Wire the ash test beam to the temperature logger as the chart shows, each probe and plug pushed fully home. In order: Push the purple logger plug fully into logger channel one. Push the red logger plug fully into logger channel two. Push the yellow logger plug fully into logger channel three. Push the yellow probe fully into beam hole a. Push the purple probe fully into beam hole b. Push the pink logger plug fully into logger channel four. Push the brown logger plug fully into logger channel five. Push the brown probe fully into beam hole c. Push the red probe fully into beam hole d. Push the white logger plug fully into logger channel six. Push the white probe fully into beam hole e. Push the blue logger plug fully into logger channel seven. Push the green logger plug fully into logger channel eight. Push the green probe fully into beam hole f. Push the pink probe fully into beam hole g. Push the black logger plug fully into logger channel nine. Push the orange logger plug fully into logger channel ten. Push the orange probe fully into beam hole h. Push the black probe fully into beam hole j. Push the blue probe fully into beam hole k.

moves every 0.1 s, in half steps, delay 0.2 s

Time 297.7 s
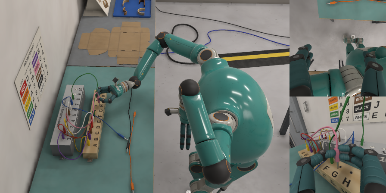C543 R436829597417499444444501583005t500487629i512509631m488510630e528792679 L540773492500600501506499600126t500575645i512426647m488426647e561752430

R488506491
hold
hold
hold
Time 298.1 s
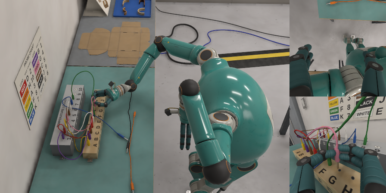C543 R433831595417500444444500583005t500487629i512509631m488510630e525794676 L540773492500600501506499600126t500575645i512426647m488426647e561752430

hold
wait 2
R498502501504500499500
R496504501506500499500
R496504501506500499500
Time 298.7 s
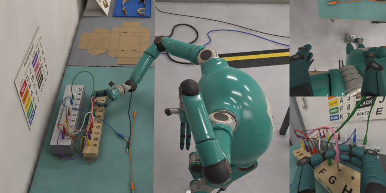C543 R433832595417501444444499583005t500487629i512509631m488510630e525794676 L540773492500600501506499600126t500575645i512426647m488426647e561752430

R498506501
R500506502502500500500
R500510500
R500514498
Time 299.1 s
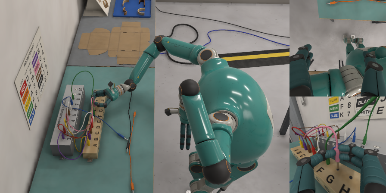C543 R432833596417503444444497583005t500487629i512509631m488510630e525794676 L540773492500600501506499600126t500575645i512426647m488426647e561752430

R500516498
R500510500
hold
hold
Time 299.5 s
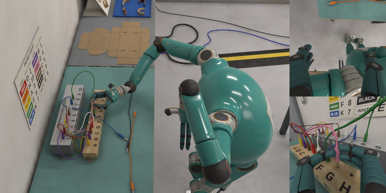C543 R432836596417502444444497583005t500487629i512509631m488510630e525796675 L540773492500600501506499600126t500575645i512426647m488426647e561752430

hold
R500510500
R500520500
R500522500
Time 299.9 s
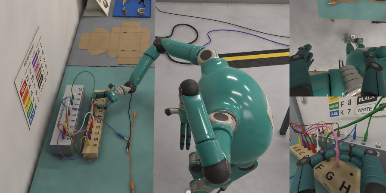C543 R432836596417502444444497583005t500487629i512509631m488510630e525796675 L540773492500600501506499600126t500575645i512426647m488426647e561752430

R502524500
R500520500
R502524500
R502528500
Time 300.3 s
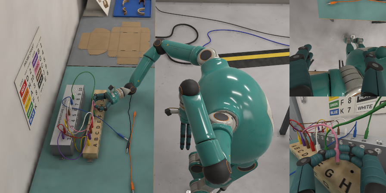C543 R432839596417501444444497583005t500487629i512509631m488510630e525798674 L541773492500600501506499600126t500575645i512426647m488426647e561752430

R502532500
R500528500
R502524500
hold
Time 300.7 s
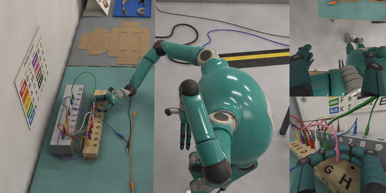C543 R432841596417501444444497583005t500487629i512509631m488510630e525800673 L541773492500600501506499600126t500575645i512426647m488426647e561752430

hold
Rt500519486i500484489
hold
hold
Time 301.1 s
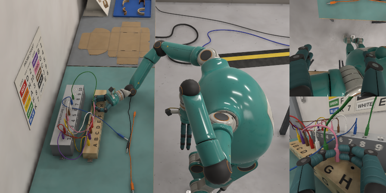C543 R432841596417501444444497583005t500487629i512509631m488510630e525801673 L541773492500600501506499600126t500575645i512426647m488426647e561752430

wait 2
R502516500t500510494i500491495m500491496
R502510500t500499500i500499500m500499500
R500504500t500498500i500501500m500501500
R500500500t500497500i500503500m500503500
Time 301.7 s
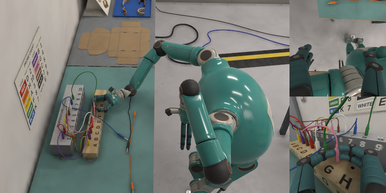C543 R432841596417502444444497583005t500487629i512509631m488510631e525800673 L541773492500600501506499600126t500575645i512426647m488426647e561752430

Rt500496500i500505500m500504500
Rt500493501i500509500m500508500
Rt500496500
R502500500
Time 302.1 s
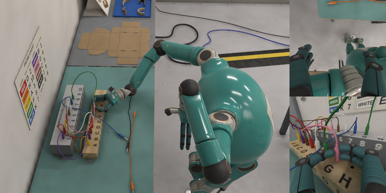C543 R432842596417503444444497583012t500484629i512513631m488513631e525800674 L540773492500600501506499600126t500575645i512426647m488426647e561752430

R509498506i500502500
R518496512i500500499e507486514
R530490522500498500500
R539478528504496499500
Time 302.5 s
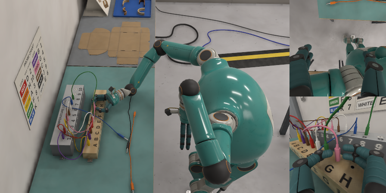C543 R433841597417503444444497583021t500480629i512519631m488518631e526798675 L540773492500600501506499600126t500575645i512426647m488426647e561752430

R546460540511494497500
R550444547518490494500
R550430555529486491500
R549426561539482485500
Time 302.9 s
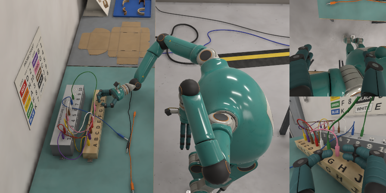C543 R442835604419507442441493581021t500480629i512518630m488519631e534787685 L540773492500600501506499600126t500575645i512426647m488426647e561752430

R551440570544482478500
R553460577548484472500
R556480584551486467500e578456527
R557496586552488463500
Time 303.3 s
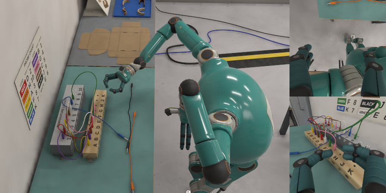C543 R454822618429535439431480569021t500480629i512518630m488519631e553768695 L540773492500600501506499600126t500575645i512426647m488426647e561752430

R557508588553488461500
R555510585552484463500
R551516578554480464500
R543526570554478466500
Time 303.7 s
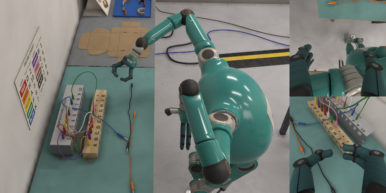C543 R467822637449572454419476553021t500480629i512518630m488519631e563762697 L540773492500600501506499600126t500575645i512426647m488426647e561752430

R533540557551472467500
R526554543547470466500
R521566534541470467500
R514570526534474469500
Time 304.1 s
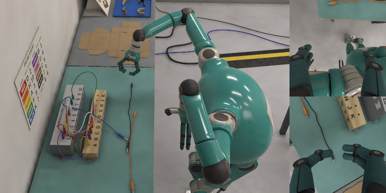C543 R477829651476595479406483529021t500480629i512518630m488519631e556763695 L540773492500600501506499600126t500575645i512426647m488426647e561752430

R511564521524482477500
R508550516514488485500
R506528510508494492500e483504494
Re493496496
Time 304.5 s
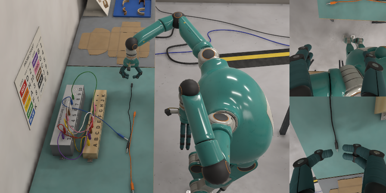C543 R481843657498600498401498510021t500480629i512518630m488519631e547768692 L540773492500600501506499600126t500575645i512426647m488426647e561752430

hold
hold
hold
R500522498500498500500
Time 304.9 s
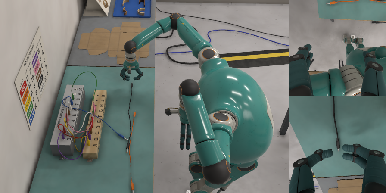C543 R482845658500600500400500508021t500480629i512518630m488519631e546767691 L540773492500600501506499600126t500575645i512426647m488426647e561752430

R499544496500494500500
R499556498
R500556498500498500500
R500544498
